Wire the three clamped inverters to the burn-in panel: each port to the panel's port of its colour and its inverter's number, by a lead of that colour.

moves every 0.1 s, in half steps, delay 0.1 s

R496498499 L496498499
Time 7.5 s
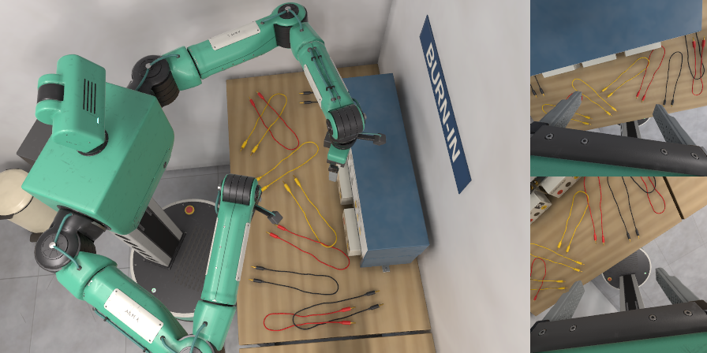C566 R467805348500600500467500406110e444765260 L530803392500600501467501406110e496762476

B501496503
B504487509
B508475518
R498500490 B511463527
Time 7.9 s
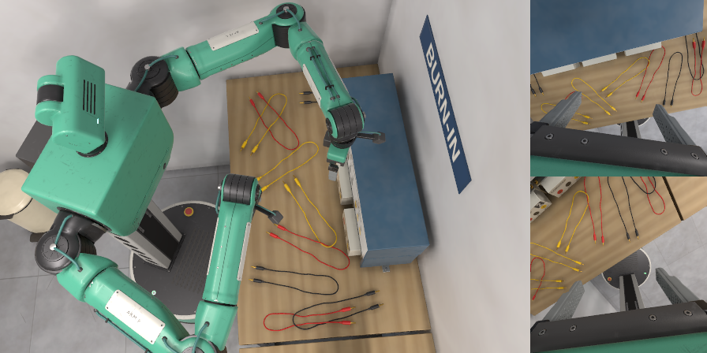C566 R468804347499600499470499405110e447765256 L529804392500600500469500405110e493762474

B515453534
B518446539
B519442542
B519440543
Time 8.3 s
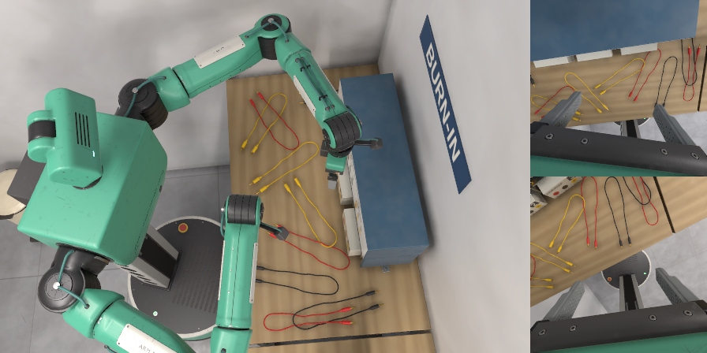C566 R471805333499600500481500402110e461765242 L527803384500600501480501402110e482762464

B519441543
B518446540
B516453535
B513461528
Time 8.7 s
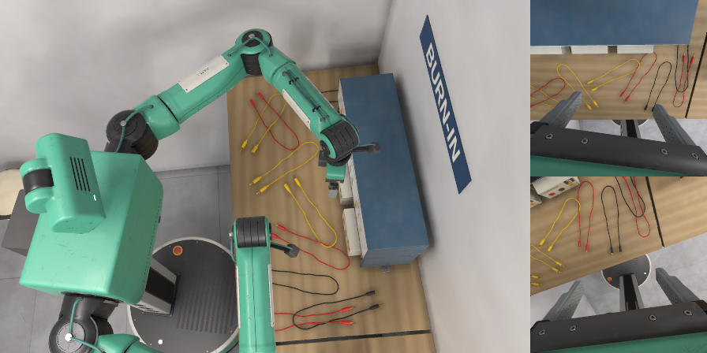C566 R476805321499600500493500400110e477765230 L525803379500600501492501400110e470762453

B509471521
L497498505 B504484512
hold
hold
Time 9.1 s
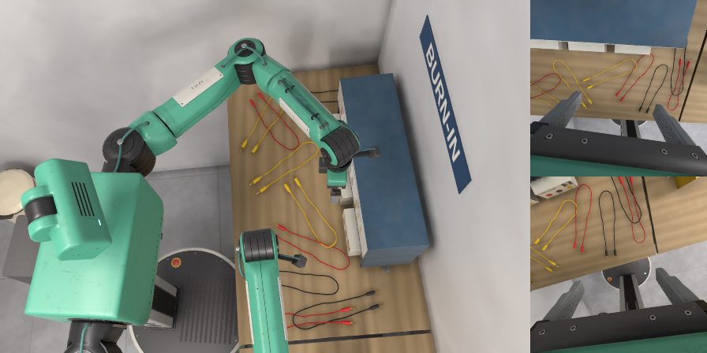C566 R478805316499600500497500400110e483765226 L525803376500600501496501400110e467762448

hold
hold
hold
hold
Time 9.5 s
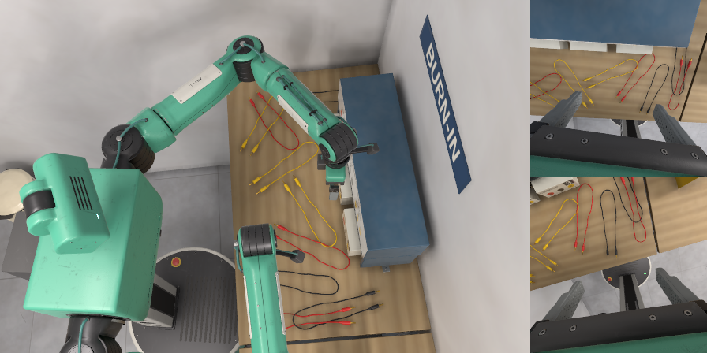C566 R478805318500600499497499400110e483765227 L525804378500600500496500400110e467762448

hold
hold
hold
hold
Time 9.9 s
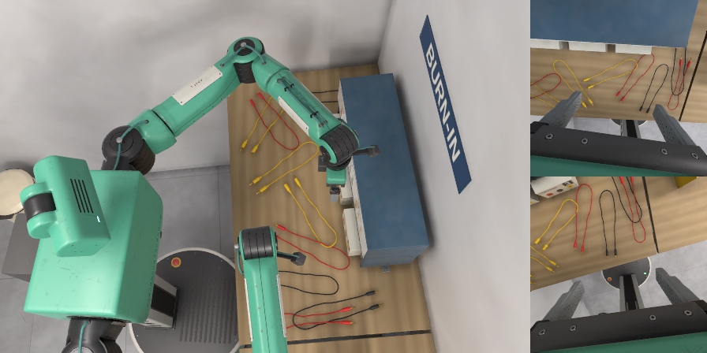C566 R478805317500600500497500400110e483765227 L525803377500600501496501400110e467762448

R498502498 L498500498
R499510496e500514498 L497510497e505514495
R497522497e500528498 L497522497e503526495
R497536497e500540498 L497536497e503540495
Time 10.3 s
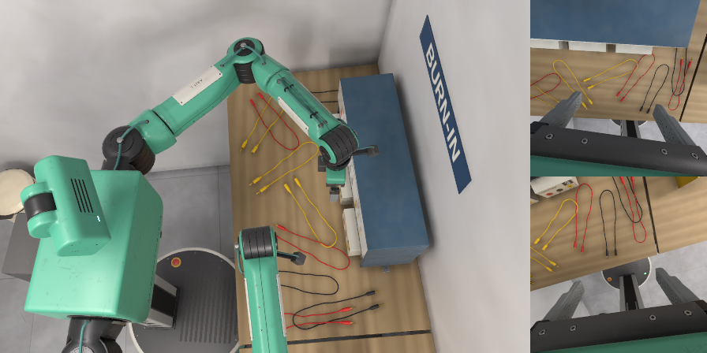C566 R478807317500600500497500400110e483768227 L524806377500600501496501400110e467765448

R498546498e500548498 L498544498e503548495
R498554498e500554498 L498552498e503552497
R498552498e500552498 L498550498e503550497
R498544498e500546498 L498544498e503544497
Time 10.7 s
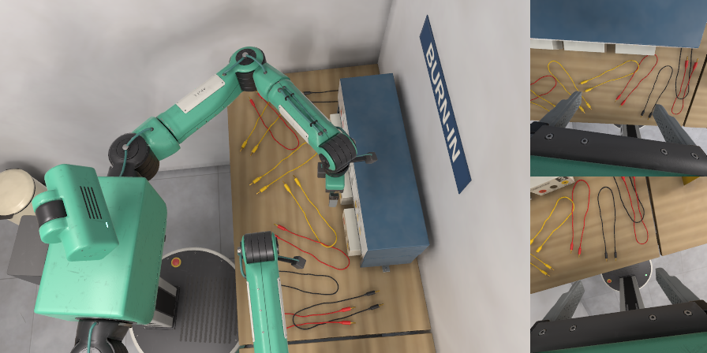C566 R478819317499600500497500400110e483778226 L525818377500600500496500400110e467776448

R497534497e500538498 L497534497e503536495
R495534497e500540498 L497534497e503538495
R498540498e500544500 L498538498e503544495
R498546498e500548500 L498544498e503548497
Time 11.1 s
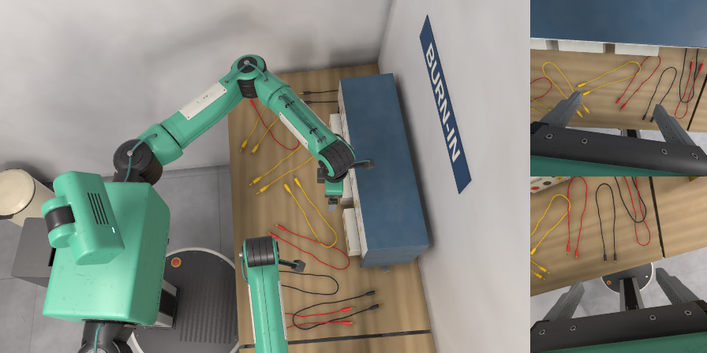C566 R478827317500600500497500400110e483787226 L525826377500600501496501400110e467784448

R498546498e500548498 L498544498e503548497
R498538498e500542498 L498538498e503544497
R498530498e500534500 L498530498e503534495
R498528498e500534500 L495528497e503534495
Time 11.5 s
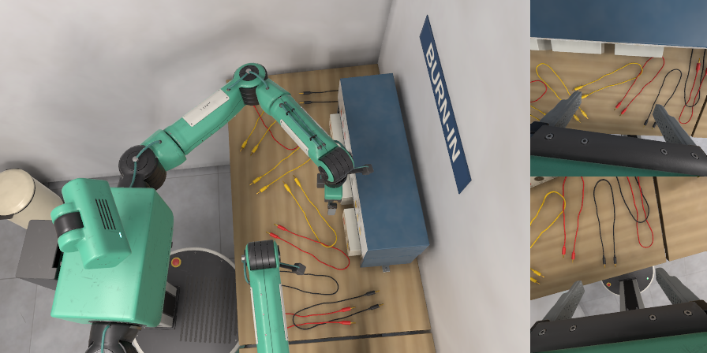C566 R478836318499600500497500400110e483796226 L525835377500600500496500400110e467793448

R497522497e500532500 L497522497e505532495
R497510497 L498510498e506518492
L498500498
hold
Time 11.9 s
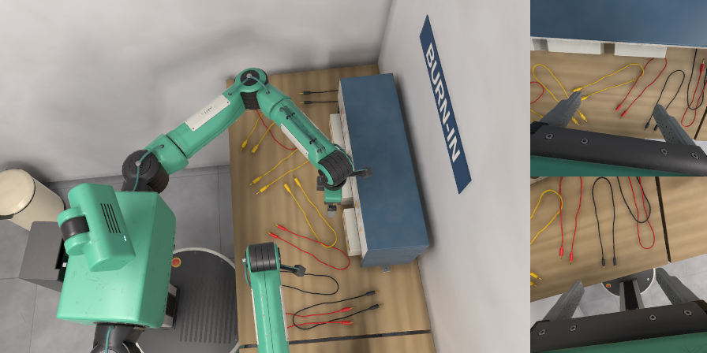C566 R478839317500600500497500400110e483800227 L525838377500600501496501400110e467797448

hold
R498500498
hold
R495488503e500482500 Le503502495
R490474509502500500500e500454500
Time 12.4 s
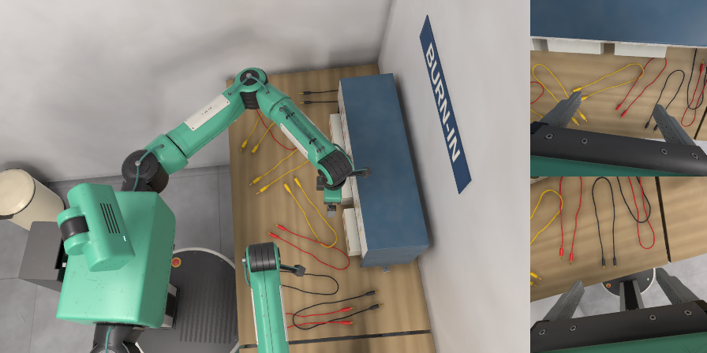C566 R478839317499600500497500400110e483798227 L525839377500600501496501400110e467797448

R484450518504498499500e501444512
R477428526506496501500
R476412530508496500500
R475408532508498500500
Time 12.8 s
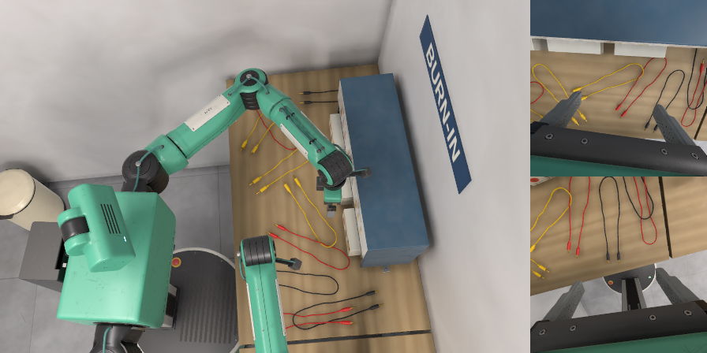C566 R475827322499600503498503400110e483787231 L524838377500600501496501400110e467798448

R473408533508498500500
R473408533508496500500e495438530
R473408533508496498500e485416526
R473408533506498499500e485424526
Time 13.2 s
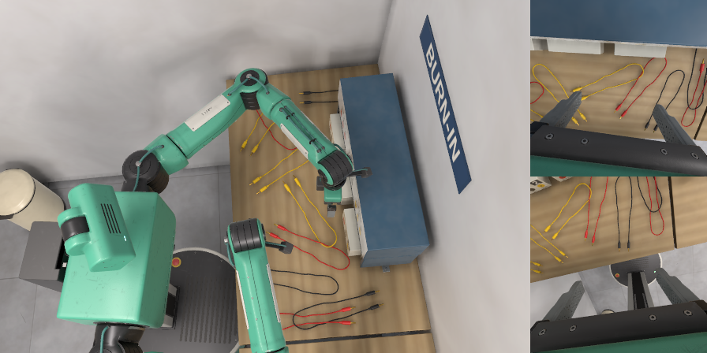C566 R470807330499600509501509400110e482772237 L525839377500600501496501400110e467798448

R473408533508498500500e488444529
R473408533509496502500e489454531
R475408532508496500500
R473408533508496500500
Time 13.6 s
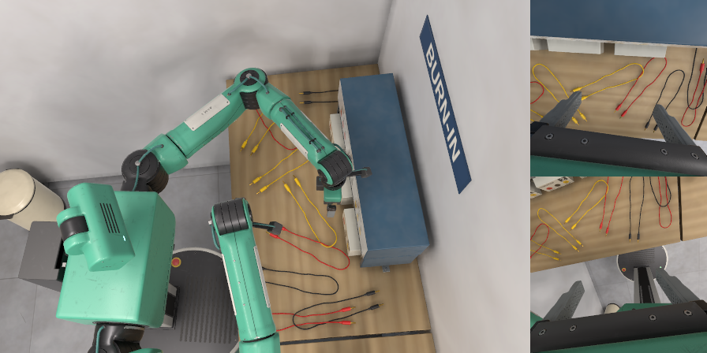C566 R464787338499599514503514401110e479760244 L525839377500600501496501400110e467798448

R470406531508496500500
R472408531508496500500e474442531
R473408533506498501500e462428523
R473408533508498500500e461436527
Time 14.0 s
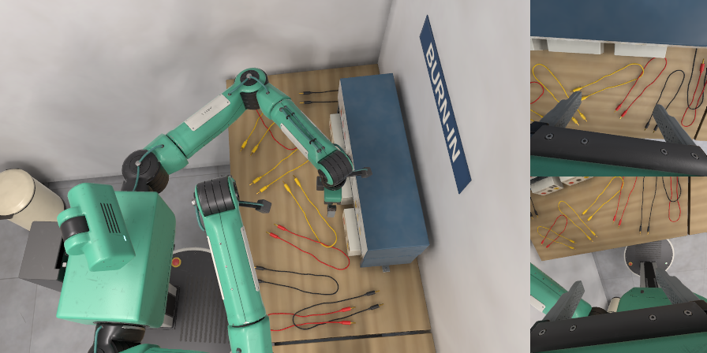C566 R459767345498598520506520402110e472746251 L525839377500600500496500400110e467798448

R472410531508496500500
R476416528506496501500
R481434523506498499500
R487456515
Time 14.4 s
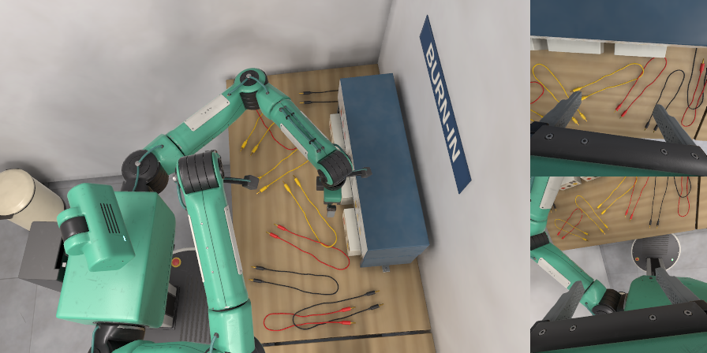C566 R454748353498597524507524403110e466737259 L525839377500600501496500400110e467798448

R491478504502500500500
hold
R497498497
hold
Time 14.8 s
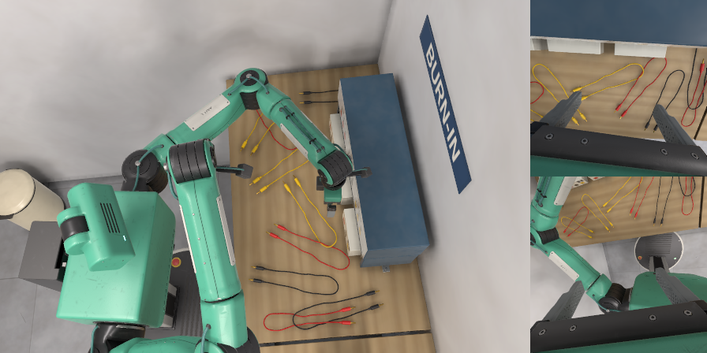C566 R453744354498597525508525404110e465736260 L525839377500600501496501400110e467798448

hold
hold
hold
R495498495
hold
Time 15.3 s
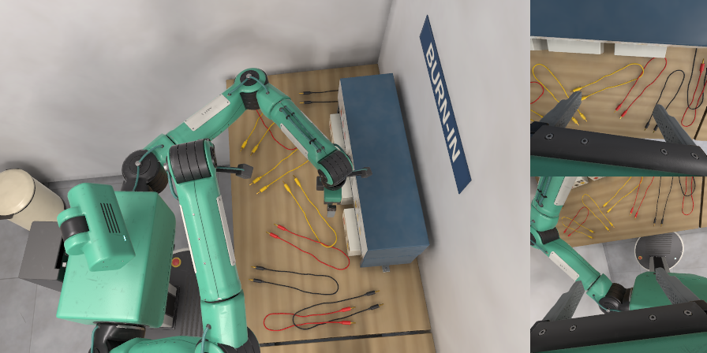C566 R453744354498597525508526404110e465736260 L525839377500600500496500400110e467798448

hold
hold
L486506503498512502460
L474518512497528503460
L456534522495548505460
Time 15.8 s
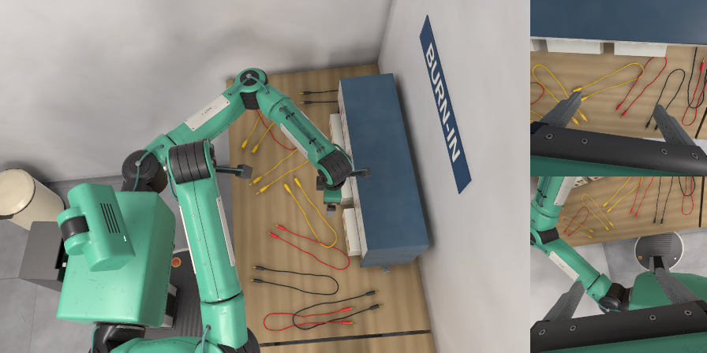C566 R453744354498597526508526404110e465736260 L523840378499600500490500401100e465799450

L440544532491566506460e456518543
L429552539487576507460
L425556542485580507467
L425558540485582506500
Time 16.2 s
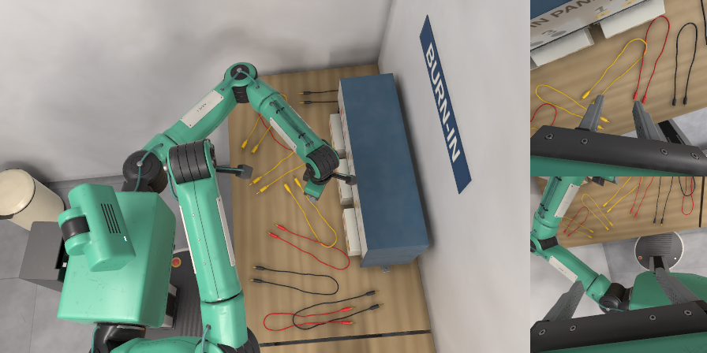C566 R453744354498597525508526404110e464736260 L510850386492600494443491418024e453804461

L426558537482582504500
L426558537480580502500
L427558539480578502500e436506535
L425558542478580501500
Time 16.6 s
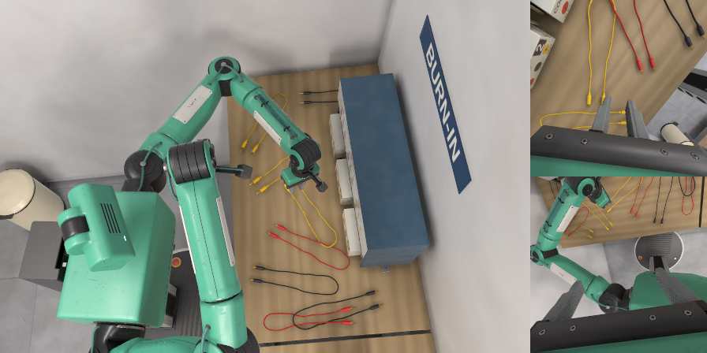C566 R453744354498597526508526404110e465736260 L494864394484598488408481467022e438808470

L425558540475580499500
L427558539475578498500
L430554536472578496500
L440548532470578495500
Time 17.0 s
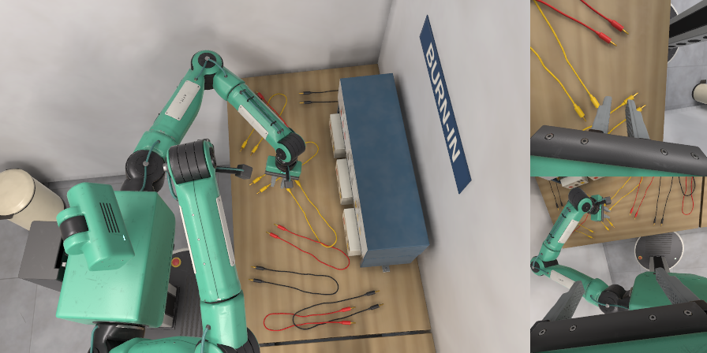C566 R453744354498597526508526404110e465736260 L478877403475595482406481528022e424809476

L450544526468576493500
L465540518472566494500
L478538511478550495500
L488532503487530497500
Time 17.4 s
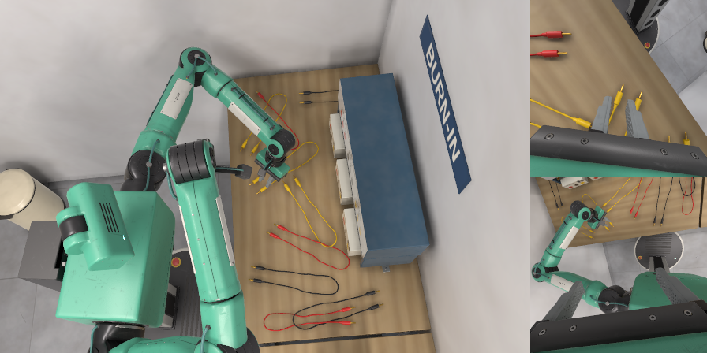C566 R452744354498597525508526404110e465736260 L469887409467591476433496574022e418810478

L496524499493512497500
L498510498498504498500
hold
hold
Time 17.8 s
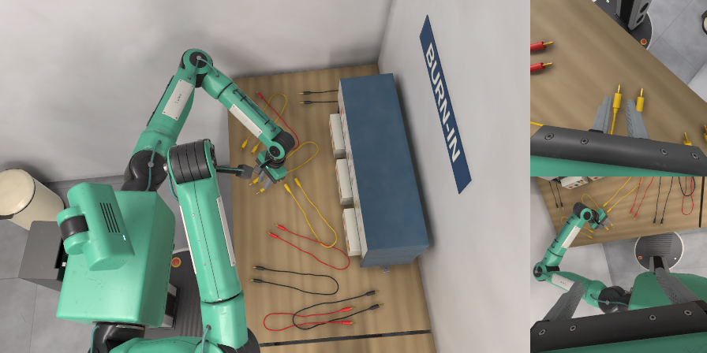C566 R453744354498597525508526404110e465736260 L468891409466591475441500580022e419810478

L500498498
L500500498
L497512497
L497524497
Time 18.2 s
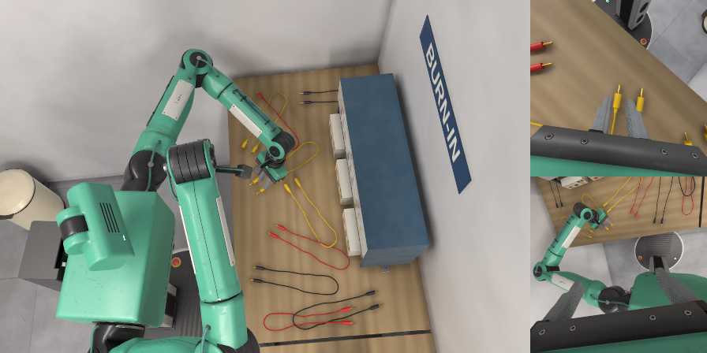C566 R453744354498597525508526404110e465736260 L468892409466591475440500580022e419811477

L497536497
L497544497
L497534497502498500500e513508495
L498518498502498500478e510498498
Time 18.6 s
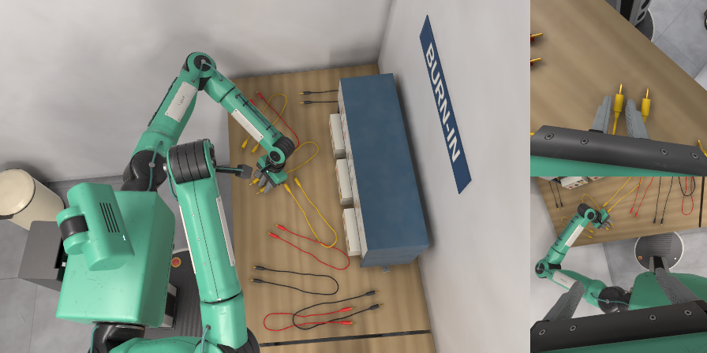C566 R453744354498597525508526404110e465736260 L468901409466591475440500580022e421813476

Le506498499
L498500498
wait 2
L498494498
L500484498502498500500
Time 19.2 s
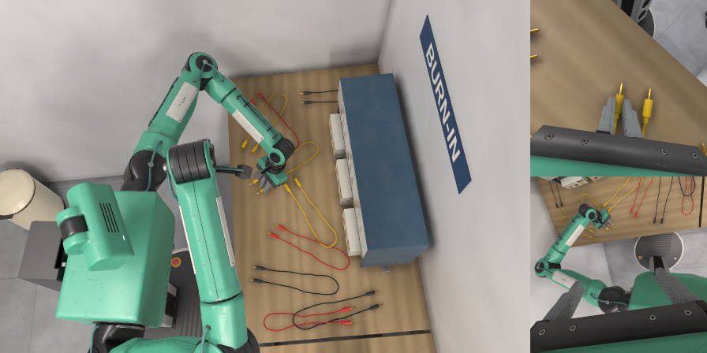C566 R453744354498597525508526404110e465736260 L468901409466591475440500580011e422813476

L505468497508486498500
L513456495514470499500
L524452490520450498500
L536454488525434494500
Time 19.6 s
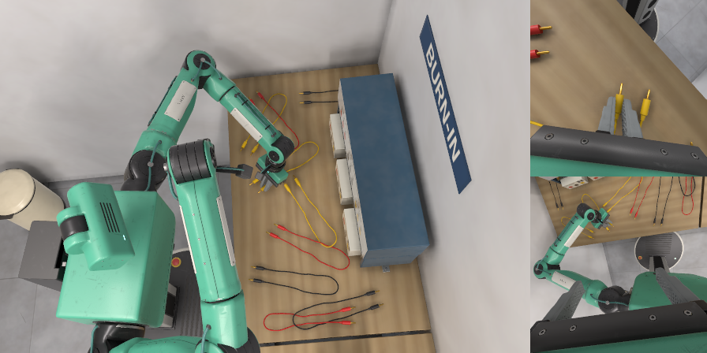C566 R453744354498597525508526404110e465736260 L471895408471593477428495569011e420811477

L542458488527426494500
L544460488523422493500
L550472487520420489500
L554484486516420490500
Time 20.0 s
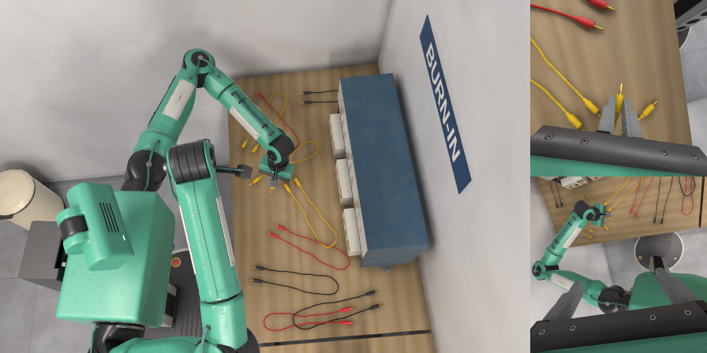C566 R453744354498597525508526404110e465736260 L480886406488598483402491518011e422810477

L558492485512420489500
L560496482509418486500
L560498482507418484500e534510486
L560498484503418485500e536508486
